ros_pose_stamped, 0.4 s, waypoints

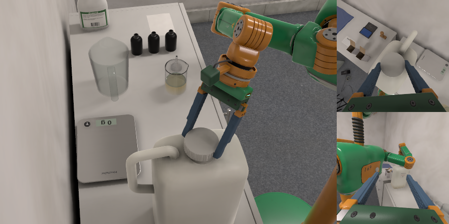R 273 -90 427, -36 93 -7, 93 36 5, 80. L 200 434 319, 6 48 -87, 99 -11 1, 65. Camera -7 876 965, 36 -55 -76, -83 -56 2
right_pose: {position: {x: 0.2728, y: -0.0898, z: 0.4270}, orientation: {x: -0.399, y: -0.612, z: -0.399, w: 0.554}}
right_gripper: {position: 0.0800}
left_pose: {position: {x: 0.2003, y: 0.4336, z: 0.3190}, orientation: {x: -0.720, y: -0.647, z: -0.191, w: 0.163}}
left_gripper: {position: 0.0652}

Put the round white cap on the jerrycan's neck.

right_pose: {position: {x: 0.2735, y: -0.0892, z: 0.4272}, orientation: {x: -0.399, y: -0.613, z: -0.398, w: 0.554}}
left_pose: {position: {x: 0.1994, y: 0.4340, z: 0.3146}, orientation: {x: -0.813, y: -0.529, z: -0.205, w: 0.130}}
left_gripper: {position: 0.0553}
